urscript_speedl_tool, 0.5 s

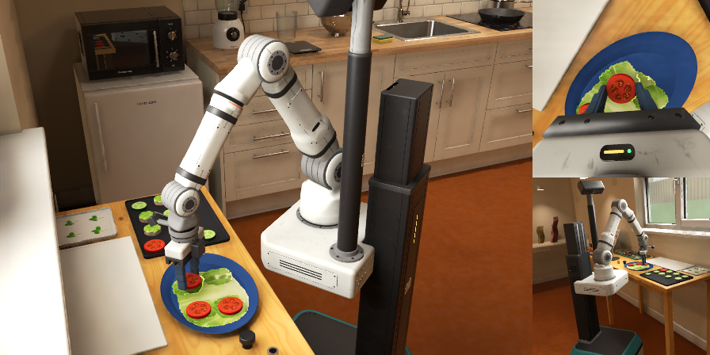R -197 835 1117, 1 100 1, 37 -1 93, 51. Base. Camera 870, 0 45 89, 100 1 0

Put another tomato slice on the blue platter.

speedl(in_tool([0.000, -0.001, 0.018, 0.00, 0.02, 0.00]), a=5)
rq_move(140)
set_base([0.000, 0.000, 0.000])
